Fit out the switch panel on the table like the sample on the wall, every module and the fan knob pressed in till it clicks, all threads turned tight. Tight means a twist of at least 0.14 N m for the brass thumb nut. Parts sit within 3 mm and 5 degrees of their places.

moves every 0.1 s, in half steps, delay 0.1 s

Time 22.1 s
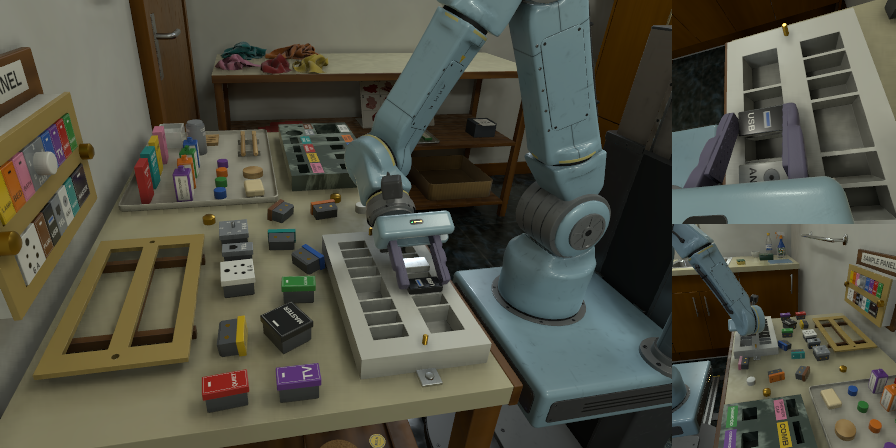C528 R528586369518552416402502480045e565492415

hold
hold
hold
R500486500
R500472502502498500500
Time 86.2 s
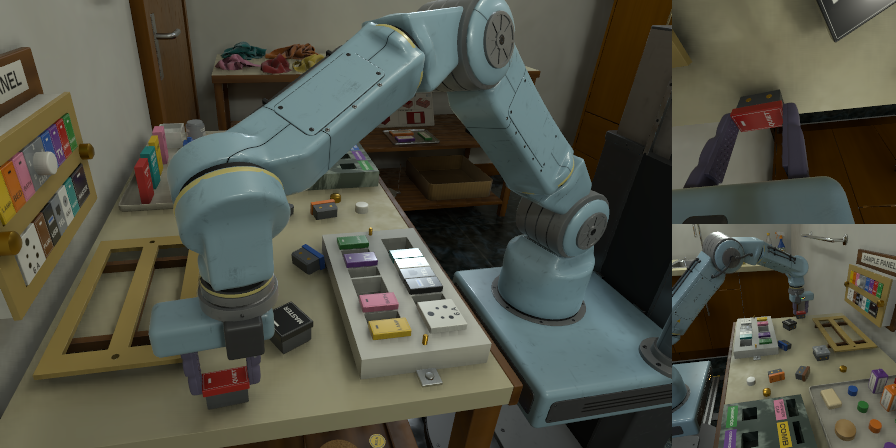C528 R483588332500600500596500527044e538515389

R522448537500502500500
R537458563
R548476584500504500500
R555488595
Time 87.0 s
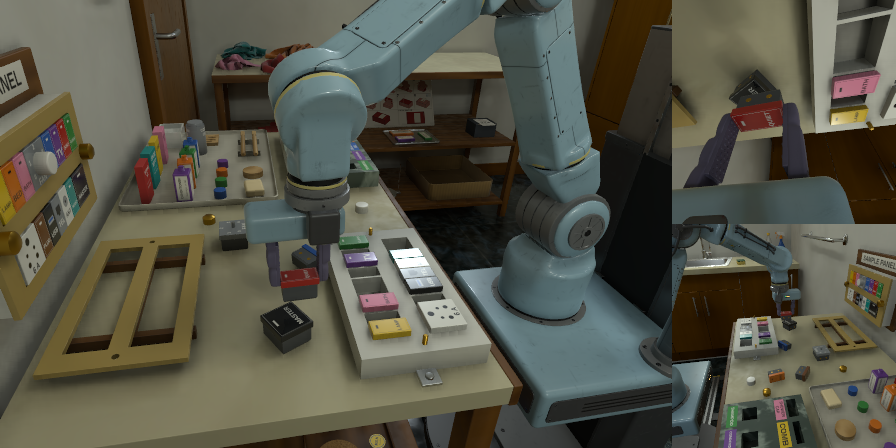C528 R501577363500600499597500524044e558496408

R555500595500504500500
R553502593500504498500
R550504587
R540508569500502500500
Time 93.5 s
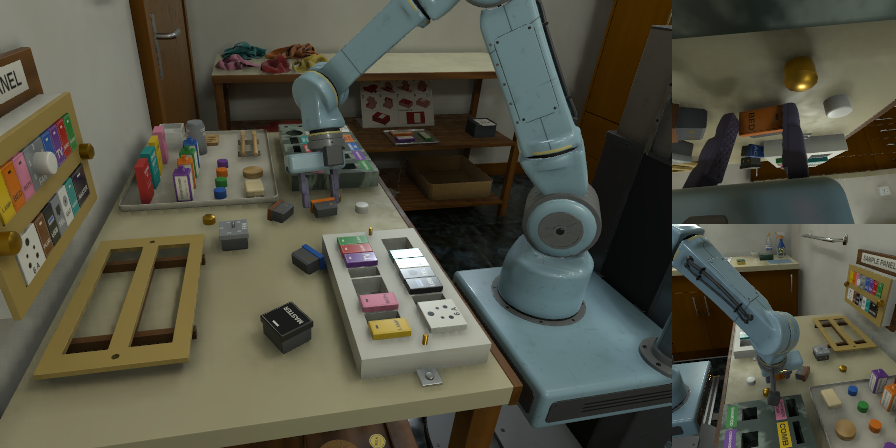C528 R502592440513593466593500536044e559496442

R502436486502506500500
R501444474508520501500
R500464466514534504500
R503478458518546504500
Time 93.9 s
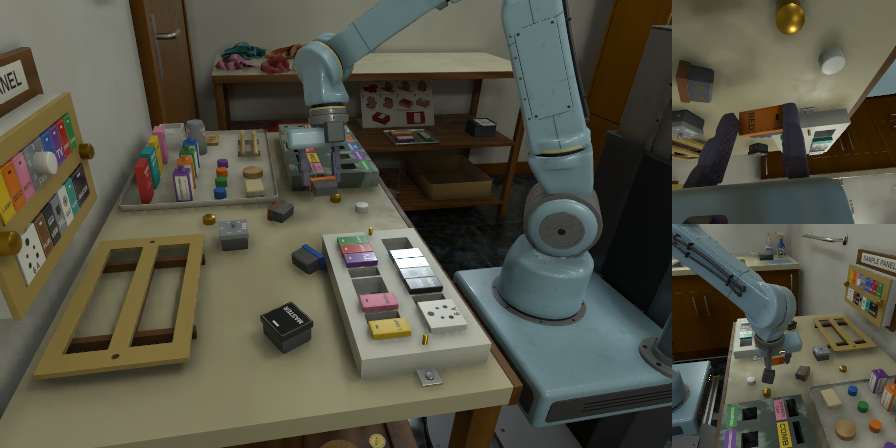C528 R502580435507595470598499522044e568491435

R503484456522554503500
R503488456522554499500
R505492456523554497500
R505494456523554497500
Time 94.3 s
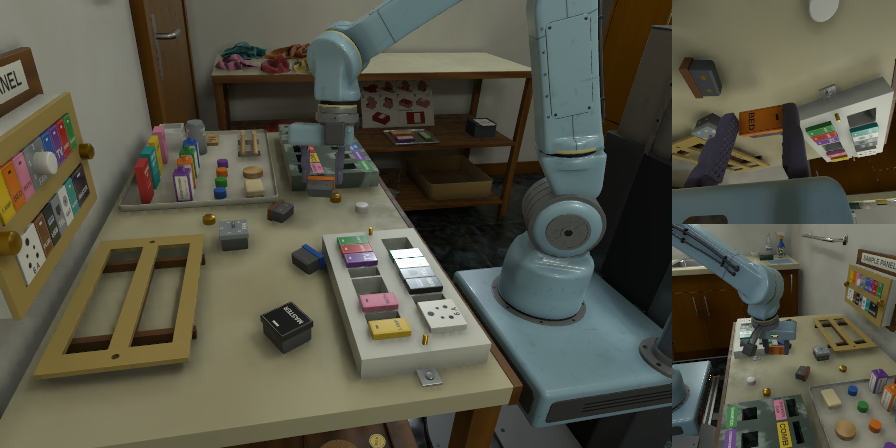C528 R504577426498599485598499482044e577488428

R505494454521554494500
R507494455521556490500
R508494451522560487500
R511496443522566485500
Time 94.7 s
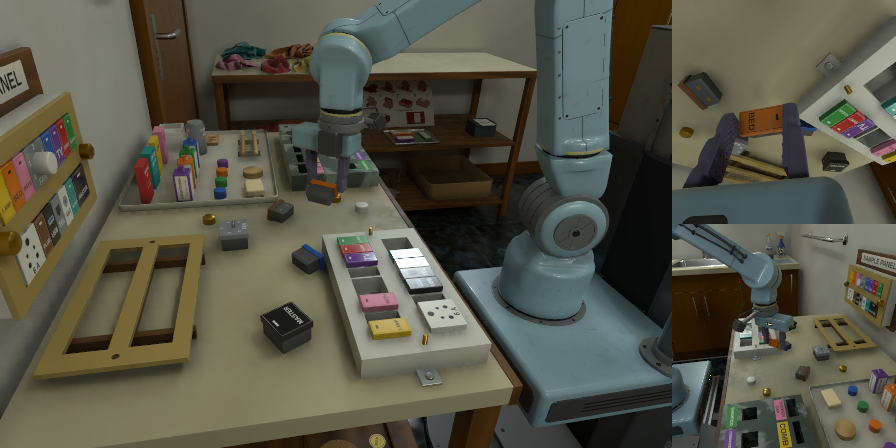C528 R505575417500600500586500448044e578488424

R513498439520570480500
R514498437519570478500
R512498437515570476500
R514498435511570473500
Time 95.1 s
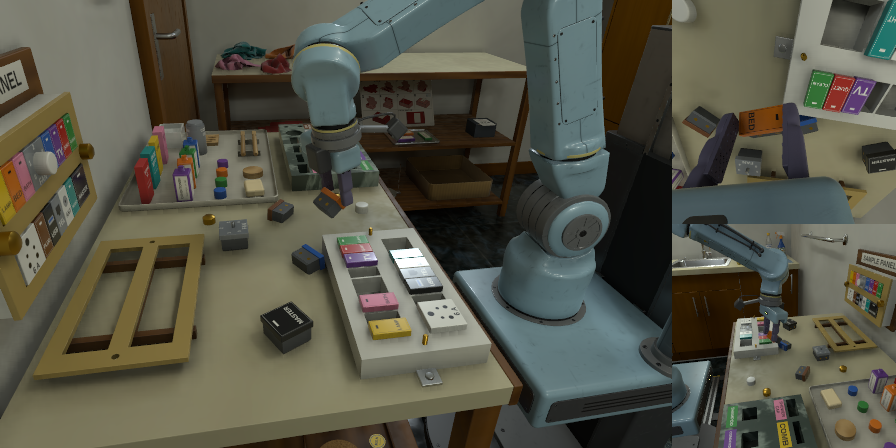C528 R508575404518598511549501413044e571490419

R514498431508570471500
R514498431504570470500
R514498431499570472500
R512498431495570471500
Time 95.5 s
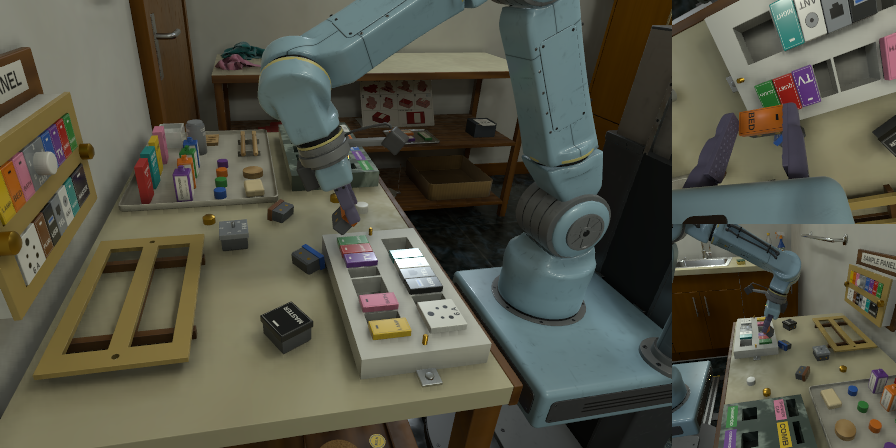C528 R511574389541591500499501400044e562494414

R511498429491570471500
R508498431489570473500
R508498431485572474500
R504498432481570478500e511496491
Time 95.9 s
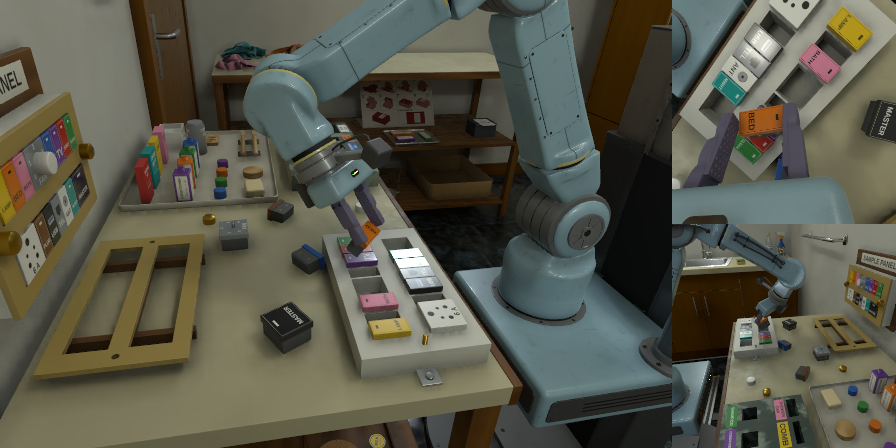C528 R514574374552580470449502414044e557496412

R502500434478570481500
R502500436476572483500
R499502443475570487500
R498504451477560491500
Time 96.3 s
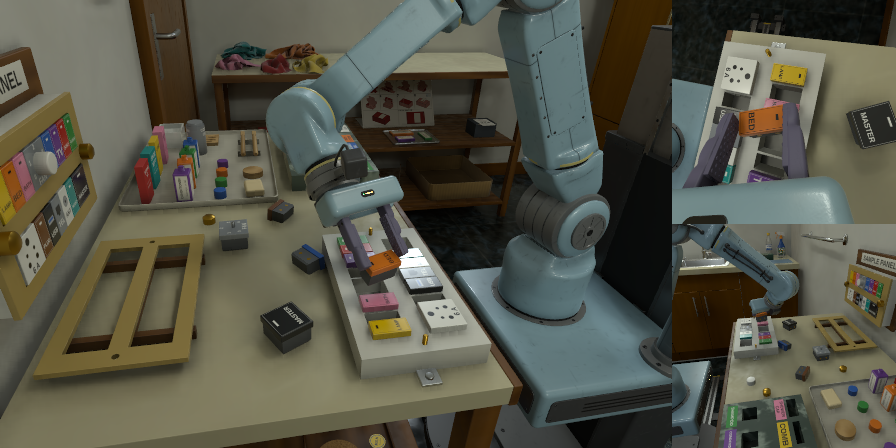C528 R515574358534564431410501457044e562494410

R496512465482546496500
R496520479488528499500
R499518490494514499500
R498510496
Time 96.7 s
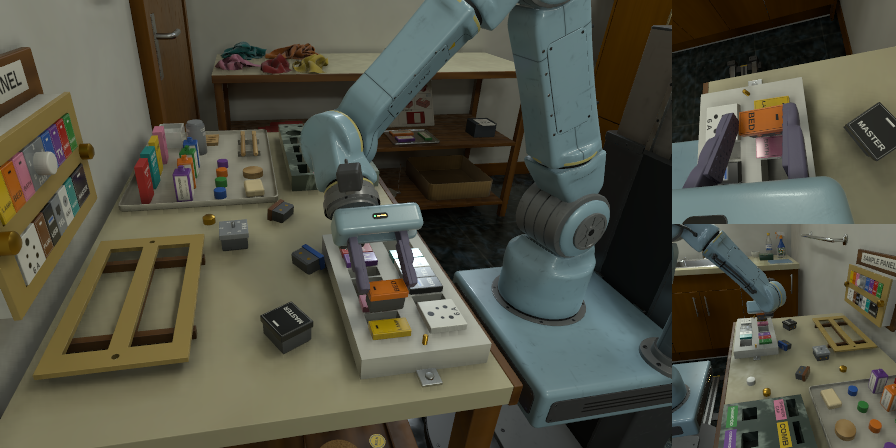C528 R514577353518556419402502479044e563493410

hold
hold
hold
R500508502500502502500
R500516502
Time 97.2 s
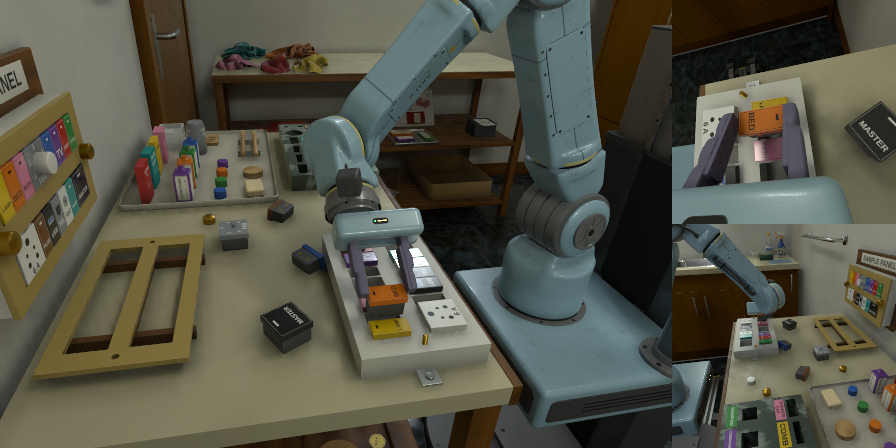C528 R514578352518556419402501479044e563494410

R500524502
R500524502500502500500
R499516506
R499506508
